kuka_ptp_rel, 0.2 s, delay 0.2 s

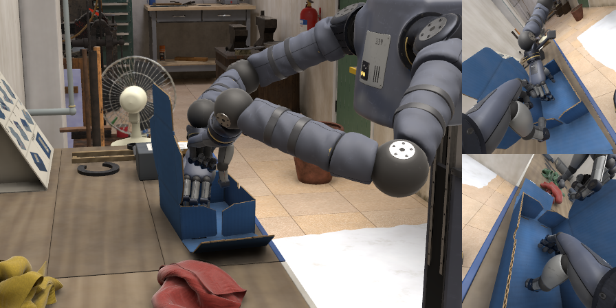R joints 60 37 -81 100 71 -46 -11, 495 -40 838, 2 2 -100, 34 94 2, 74, tips 16 4 125, 21 94 125, 3 92 126, -12 95 121, -27 94 107. L joints 46 42 -47 103 91 -67 -40, 496 96 945, 3 -19 -98, -13 97 -19, 29, tips 16 -17 107, 16 -78 107, 6 -44 74, -10 -40 66, -21 -39 59. Torso joints 709. Base. Camera 817 1547 1372, -23 -94 -24, -97 24 0

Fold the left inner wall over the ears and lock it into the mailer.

R: PTP_REL {A1 -0.32, A2 -0.05, A3 -0.15, A4 -0.55, A5 0.40, A6 0.08, A7 -0.54}
R: GRIP(76.5)
R: SET_thumb({thumb_x 0.1, thumb_y -1.8, thumb_z 0.0})
L: PTP_REL {A1 0.88, A2 -1.41, A3 -0.94, A4 -0.23, A5 -1.44, A6 -0.22, A7 1.53}
